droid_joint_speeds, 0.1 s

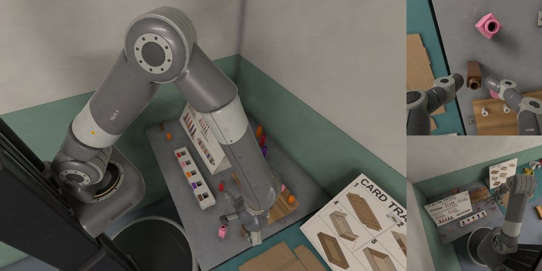R joints 42 36 -14 118 14 34 -142, 342 -363 75, 3 5 -100, 51 86 5, 31, tips 0 -28 176, 30 124 157, 0 26 178, -30 124 158. Torso joints 808. Base. Camera 47 -483 831, 47 51 -72, 71 -70 -3

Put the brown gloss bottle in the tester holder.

[0.03, -0.02, 0.02, -0.01, -0.12, 0.06, -0.01, 0.85, 0.000, 0.018, -0.001, 0.000, 0.000, 0.000, 0.000, -0.018, -0.001, 0.000, 0.000, 0.000, -0.015, 0.000, 0.000, 0.00]
